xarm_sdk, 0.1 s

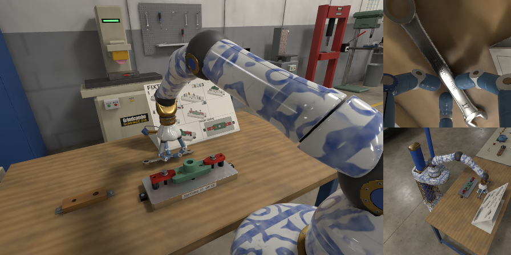R 649 89 11, -1 1 -100, 54 -84 -2, 20, tips 0 -18 131, 17 10 134, -15 7 132. Base. Camera -12 304 449, 82 -39 -41, -44 -90 -4
arm.set_servo_cartesian([648.6, 89.1, 10.7, -179.1, 0.3, 32.6])
arm.set_gripper_position(119)
arm.move_thumb(0.0, -18.1, 130.9)
arm.move_index(16.8, 10.2, 133.8)
arm.move_middle(-14.8, 6.6, 131.8)
base.move(0.0, 0.0, 0.0)

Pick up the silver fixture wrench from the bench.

arm.set_servo_cartesian([648.1, 89.8, 22.0, -179.1, 0.3, 32.6])
arm.set_gripper_position(32)
arm.move_thumb(0.0, -17.1, 130.4)
arm.move_index(8.8, 4.7, 127.7)
arm.move_middle(-12.0, 9.6, 130.8)
